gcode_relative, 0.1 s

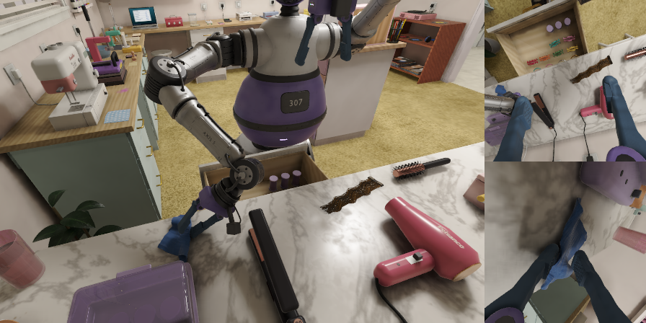R 571 -443 197, 4 -74 -67, 3 -67 75, 21. L 439 -72 538, 0 0 -100, 0 100 0, 100. Camera 971 -383 694, -78 16 -61, 23 97 -3

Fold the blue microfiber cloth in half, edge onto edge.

T1 G91 G1 X-0.1 Y2.7 Z1.2 A0.0 B0.0 C0.0 S22.2
